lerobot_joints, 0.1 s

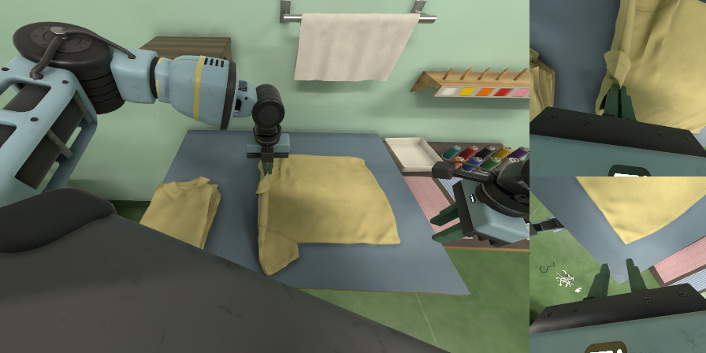R joints 125 58 -100 118 -86 87 -26, 441 -273 161, 0 0 -100, 100 -9 0, 31. L joints 128 30 -114 98 100 -70 83, 513 139 110, 0 -2 -100, 33 -94 2, 3. Torso joints 422. Base. Head 20 52. Camera 177 26 523, 58 21 -78, 35 -94 0
{"right_j1.pos": 125.4, "right_j2.pos": 58.3, "right_j3.pos": -100.0, "right_j4.pos": 117.8, "right_j5.pos": -85.8, "right_j6.pos": 86.5, "right_j7.pos": -25.9, "right_grip.pos": 28, "left_j1.pos": 127.8, "left_j2.pos": 30.0, "left_j3.pos": -113.7, "left_j4.pos": 97.7, "left_j5.pos": 99.7, "left_j6.pos": -70.4, "left_j7.pos": 82.9, "left_grip.pos": 2, "t1.pos": 422.0, "forward.pos": 0.0, "left.pos": 0.0, "turn_left.pos": 0.0, "pan.pos": 20.2, "tilt.pos": 51.6}

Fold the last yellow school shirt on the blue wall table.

{"right_j1.pos": 125.5, "right_j2.pos": 58.2, "right_j3.pos": -100.0, "right_j4.pos": 117.8, "right_j5.pos": -85.7, "right_j6.pos": 86.6, "right_j7.pos": -25.8, "right_grip.pos": 28, "left_j1.pos": 128.9, "left_j2.pos": 35.8, "left_j3.pos": -114.6, "left_j4.pos": 102.1, "left_j5.pos": 99.5, "left_j6.pos": -67.7, "left_j7.pos": 81.3, "left_grip.pos": 0, "t1.pos": 421.6, "forward.pos": 0.1, "left.pos": 0.0, "turn_left.pos": 0.0, "pan.pos": 20.1, "tilt.pos": 51.5}
